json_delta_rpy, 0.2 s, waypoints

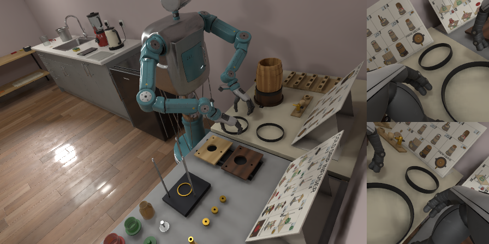R 503 -234 806, -5 20 -98, 97 23 0, 60, tips 15 9 124, 24 84 125, 6 84 126. L 479 -60 806, 1 -21 -98, -100 -6 0, 60, tips 15 -9 124, 24 -84 125, 6 -85 125. Base. Camera 983 -973 1575, -60 53 -60, 76 62 -21

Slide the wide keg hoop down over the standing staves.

{"right": {"position": {"x": 0.3, "y": 1.1, "z": -4.5}, "thumb": {"thumb_x": 0.3, "thumb_y": 0.3, "thumb_z": 0.0}, "index": {"index_x": 0.0, "index_y": 0.2, "index_z": 0.0}, "middle": {"middle_x": 0.0, "middle_y": 0.2, "middle_z": 0.0}}, "left": {"position": {"x": -0.3, "y": -0.6, "z": -4.7}, "grip": 0.62, "thumb": {"thumb_x": 0.1, "thumb_y": 0.0, "thumb_z": 0.0}, "index": {"index_x": 0.0, "index_y": -0.2, "index_z": 0.0}, "middle": {"middle_x": -0.1, "middle_y": 0.2, "middle_z": -0.2}}, "base": {"forward": 0.1, "left": 0.0, "turn_left": 0.0}}
